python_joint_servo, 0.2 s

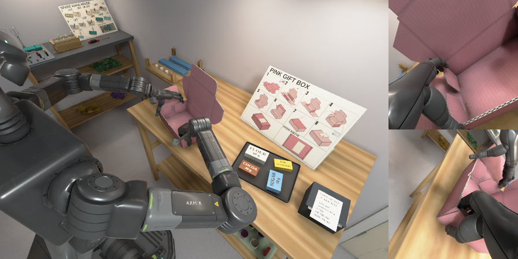R joints 57 44 -64 107 71 -59 -21, 462 -108 846, 13 -4 -99, 31 95 0, 14, tips 15 36 124, 20 66 125, 4 64 125, -13 61 121, -27 62 109. L joints 76 37 -84 99 42 -55 51, 569 85 885, 14 -6 -99, -92 37 -15, 96, tips 15 31 112, 22 -123 113, 4 -123 114, -13 -124 111, -28 -117 93. Torso joints 276. Base. Camera 12 -473 1530, 56 41 -72, 58 -81 0
right.servo_j([0.995, 0.775, -1.111, 1.864, 1.233, -1.033, -0.359])
right.gripper.move(0.014)
right.move_thumb(0.015, 0.036, 0.124)
right.move_index(0.020, 0.066, 0.125)
right.move_middle(0.004, 0.064, 0.125)
right.move_ring(-0.013, 0.061, 0.121)
right.move_little(-0.027, 0.062, 0.109)
left.servo_j([1.334, 0.646, -1.466, 1.724, 0.741, -0.955, 0.889])
left.gripper.move(0.096)
left.move_thumb(0.015, 0.031, 0.112)
left.move_index(0.022, -0.123, 0.113)
left.move_middle(0.004, -0.123, 0.114)
left.move_ring(-0.013, -0.124, 0.111)
left.move_little(-0.028, -0.117, 0.093)
torso.move(0.276)
base.move(0.000, 0.000, 0.000)

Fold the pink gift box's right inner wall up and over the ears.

right.servo_j([0.992, 0.768, -1.106, 1.886, 1.155, -1.044, -0.232])
right.gripper.move(0.016)
right.move_thumb(0.015, 0.035, 0.123)
right.move_middle(0.004, 0.065, 0.125)
right.move_ring(-0.013, 0.063, 0.121)
right.move_little(-0.027, 0.064, 0.109)
left.servo_j([1.326, 0.641, -1.468, 1.711, 0.733, -0.945, 0.887])
left.move_thumb(0.015, 0.027, 0.114)
left.move_index(0.022, -0.122, 0.113)
left.move_middle(0.004, -0.122, 0.114)
left.move_ring(-0.013, -0.120, 0.113)
left.move_little(-0.028, -0.117, 0.092)
